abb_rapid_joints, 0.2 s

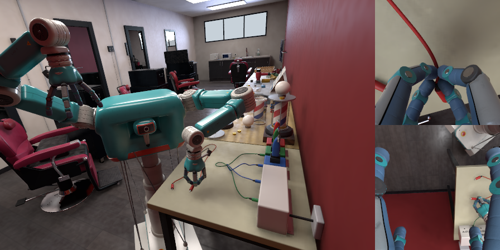R joints 124 63 -70 91 129 -115 -24, 365 -205 439, 0 0 -100, 0 100 0, 126, tips 0 -73 123, 72 0 123, 0 72 123, -72 0 123. L joints 90 53 -90 117 90 -71 -30, 395 156 52, 1 -3 -100, 36 93 -2, 9, tips 0 9 122, 8 0 122, 0 -13 122, -10 0 121. Torso joints 400. Base. Camera 1017 -28 574, -90 25 -37, 30 95 -9
T_ROB_R: MoveAbsJ [124.5,63.3,-69.6,91.4,129.4,-114.9,-23.6], vmax, fine, tool0;
T_ROB_R: g_MoveTo 126.1;
T_ROB_R: Set_thumb [0.0,-72.5,123.2];
T_ROB_R: Set_index [72.4,0.0,123.3];
T_ROB_R: Set_middle [0.0,72.4,123.3];
T_ROB_R: Set_ring [-72.4,0.0,123.3];
T_ROB_L: MoveAbsJ [90.0,53.0,-90.0,116.7,90.3,-71.0,-30.0], vmax, fine, tool0;
T_ROB_L: g_MoveTo 8.9;
T_ROB_L: Set_thumb [0.0,9.0,122.3];
T_ROB_L: Set_index [7.8,0.0,122.2];
T_ROB_L: Set_middle [0.0,-13.3,121.6];
T_ROB_L: Set_ring [-9.9,0.0,120.8];
Set_torso [400.0];
Set_base [0.0,0.0,0.0];

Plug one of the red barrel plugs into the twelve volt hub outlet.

T_ROB_R: MoveAbsJ [124.2,63.4,-69.6,91.8,129.3,-114.7,-23.5], vmax, fine, tool0;
T_ROB_L: MoveAbsJ [90.2,53.5,-89.5,115.6,91.2,-71.5,-28.6], vmax, fine, tool0;
T_ROB_L: g_MoveTo 0.0;
T_ROB_L: Set_thumb [0.0,5.9,120.9];
T_ROB_L: Set_index [2.6,0.0,119.0];
T_ROB_L: Set_middle [0.0,-10.0,120.3];
T_ROB_L: Set_ring [-8.3,0.0,120.1];
Set_torso [401.7];
Set_base [0.2,0.0,0.0];
